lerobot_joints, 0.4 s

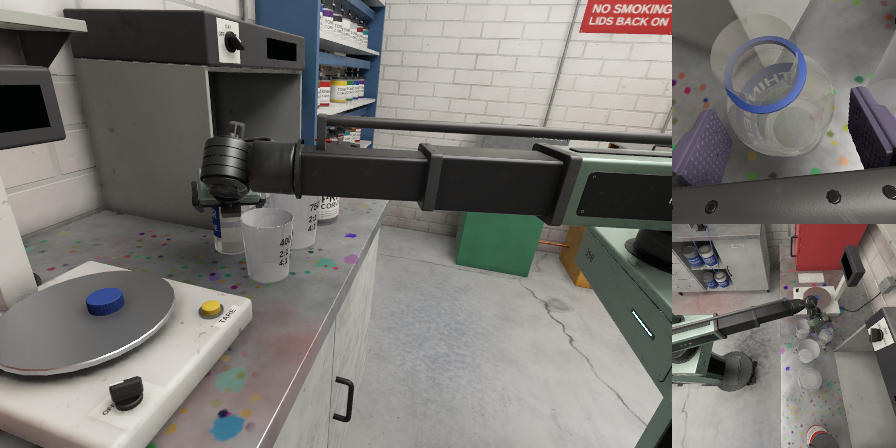R joints -16 150 150 -54 -75 80, 807 68 110, 46 -68 -57, -83 -56 0, 94. Torso joints 645. Base. Camera 441 618 343, 25 -88 -40, -95 -29 5
{"j1.pos": -16.0, "j2.pos": 150.0, "j3.pos": 150.3, "j4.pos": -53.9, "j5.pos": -75.5, "j6.pos": 79.5, "grip.pos": 100, "t1.pos": 644.7, "forward.pos": 0.0, "left.pos": 0.0, "turn_left.pos": 0.0}

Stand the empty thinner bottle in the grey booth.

{"j1.pos": -14.8, "j2.pos": 152.0, "j3.pos": 152.3, "j4.pos": -53.3, "j5.pos": -74.5, "j6.pos": 78.9, "grip.pos": 57, "t1.pos": 645.8, "forward.pos": 0.1, "left.pos": 0.0, "turn_left.pos": 0.0}
